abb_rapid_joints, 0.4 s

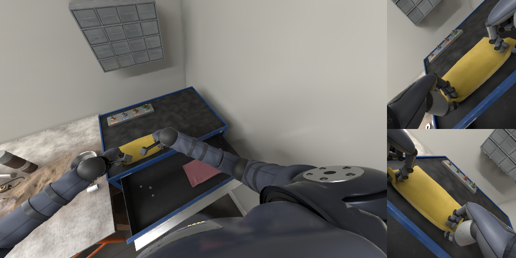R joints 27 10 -49 99 6 -77 35, 514 11 976, 1 1 -100, 96 29 2, 9, tips 15 33 125, 24 58 126, 6 57 125, -10 40 66, -21 39 60. L joints 33 52 -62 117 20 -67 64, 486 206 976, 2 0 -100, -100 2 -2, 7, tips 15 -35 125, 24 -58 126, 6 -57 125, -10 -41 66, -21 -39 60. Torso joints 873. Base. Head -20 52. Camera 119 -26 1577, 58 -21 -79, -34 -94 0
T_ROB_R: MoveAbsJ [26.8,10.3,-48.7,99.3,6.5,-77.1,34.9], vmax, fine, tool0;
T_ROB_R: g_MoveTo 9.5;
T_ROB_R: Set_thumb [14.9,32.7,125.2];
T_ROB_R: Set_index [23.8,57.8,125.9];
T_ROB_R: Set_middle [6.2,56.7,125.3];
T_ROB_R: Set_ring [-9.8,40.0,65.8];
T_ROB_R: Set_little [-21.4,39.3,59.7];
T_ROB_L: MoveAbsJ [33.4,51.9,-61.5,116.6,19.6,-67.3,63.8], vmax, fine, tool0;
T_ROB_L: g_MoveTo 6.7;
T_ROB_L: Set_thumb [15.2,-35.3,125.2];
T_ROB_L: Set_index [24.0,-57.5,126.3];
T_ROB_L: Set_middle [6.4,-56.6,125.5];
T_ROB_L: Set_ring [-9.7,-40.6,65.5];
T_ROB_L: Set_little [-21.4,-39.3,59.8];
Set_torso [872.8];
Set_base [0.0,0.0,0.0];
Set_head [-20.0,51.9];

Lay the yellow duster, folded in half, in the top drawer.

T_ROB_R: MoveAbsJ [26.8,10.3,-48.8,98.9,6.4,-76.9,34.9], vmax, fine, tool0;
T_ROB_R: g_MoveTo 0.2;
T_ROB_R: Set_thumb [15.0,43.1,124.4];
T_ROB_R: Set_index [23.9,47.8,124.8];
T_ROB_R: Set_middle [6.2,48.4,125.2];
T_ROB_R: Set_ring [-9.9,40.0,65.7];
T_ROB_R: Set_little [-21.0,39.5,58.8];
T_ROB_L: MoveAbsJ [33.4,51.9,-61.6,116.3,19.8,-67.3,63.6], vmax, fine, tool0;
T_ROB_L: g_MoveTo 0.0;
T_ROB_L: Set_thumb [15.3,-45.5,124.3];
T_ROB_L: Set_index [23.6,-49.9,124.9];
T_ROB_L: Set_middle [6.5,-47.7,124.6];
T_ROB_L: Set_ring [-9.7,-40.6,65.0];
T_ROB_L: Set_little [-21.2,-39.3,59.8];
Set_base [-0.1,0.0,0.0];
